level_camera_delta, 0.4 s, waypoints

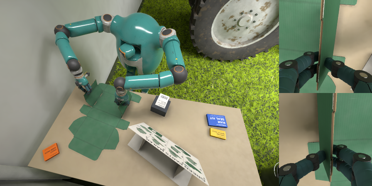R -390 756 519, 3 99 -17, 94 -8 -33, 0, tips 0 -6 142, 12 8 145, -12 7 145. L -120 752 416, -7 100 2, 94 8 -33, 0, tips 0 5 142, 12 -8 145, -12 -9 146. Base. Camera 898, 0 83 56, 100 0 0

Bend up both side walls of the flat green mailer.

R444510498497499492500t500515493i500483491m500483491 L524513470503501508500t500487494i500517491m500519490 B500500500
